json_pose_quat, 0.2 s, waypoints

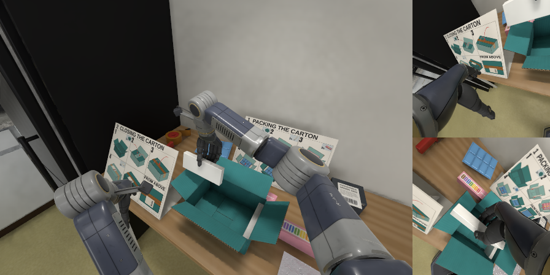R 613 -103 249, -32 27 -91, 70 -58 -42, 19, tips 15 30 125, 22 65 125, 4 63 125, -13 60 122, -28 62 110. L 489 145 211, 0 0 -100, -100 0 0, 96, tips 15 12 123, 21 -106 124, 4 -106 125, -13 -107 122, -28 -104 102. Base. Head -11 33. Camera 118 -20 684, 82 -16 -55, -20 -98 0
{"right": {"position": [0.613, -0.103, 0.249], "rotation": [0.196, -0.884, -0.415, 0.089], "gripper": 0.019, "thumb": [0.015, 0.030, 0.125], "index": [0.022, 0.065, 0.125], "middle": [0.004, 0.063, 0.125], "ring": [-0.013, 0.060, 0.122], "little": [-0.028, 0.062, 0.110]}, "left": {"position": [0.489, 0.145, 0.211], "rotation": [0.001, -0.707, 0.707, 0.001], "gripper": 0.096, "thumb": [0.015, 0.012, 0.123], "index": [0.021, -0.106, 0.124], "middle": [0.004, -0.106, 0.125], "ring": [-0.013, -0.107, 0.122], "little": [-0.028, -0.104, 0.102]}, "base": [0.000, 0.000, 0.000], "head": [-0.199, 0.578]}

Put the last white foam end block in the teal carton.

{"right": {"position": [0.614, -0.103, 0.248], "rotation": [0.196, -0.884, -0.415, 0.090], "gripper": 0.004, "thumb": [0.015, 0.041, 0.122], "index": [0.021, 0.060, 0.124], "middle": [0.004, 0.059, 0.124], "ring": [-0.012, 0.059, 0.121]}, "left": {"position": [0.490, 0.146, 0.210], "rotation": [0.000, -0.707, 0.707, 0.001]}, "base": [-0.028, -0.015, 0.001]}
